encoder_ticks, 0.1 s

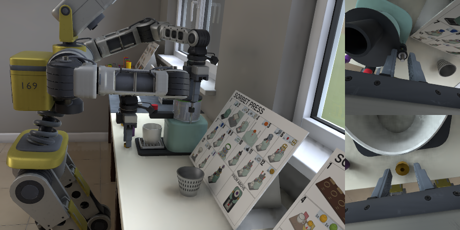R joints 89 -1 -107 115 -98 75 -69, 240 58 27, 0 0 -100, 9 -100 0, 46. L joints 113 7 -102 75 114 -88 75, 466 -12 225, 1 0 -100, 18 -98 0, 24. Torso joints 388. Base. Camera 142 -1063 497, 22 93 -30, 97 -21 8
3060,2039,835,3351,935,2907,1268,46,3338,2129,886,2899,3348,1048,2901,24,388,0,0,2048

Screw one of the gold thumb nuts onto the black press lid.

3046,2036,818,3342,917,2896,1268,46,3338,2129,886,2900,3348,1048,2902,24,388,0,0,2048
